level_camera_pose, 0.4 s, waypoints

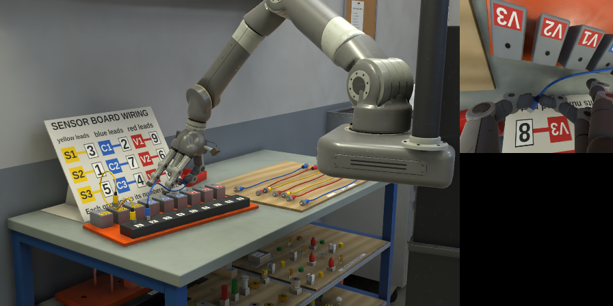R -145 460 1785, -24 97 3, -60 -12 -79, 8, tips 0 -17 157, 30 102 173, 0 14 159, -30 108 170. Base. Camera 506, 0 20 98, 100 -1 0
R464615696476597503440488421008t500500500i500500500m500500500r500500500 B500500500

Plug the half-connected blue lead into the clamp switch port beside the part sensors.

R464613696476597503440488421000t500504498i500493503m500494497r500501500
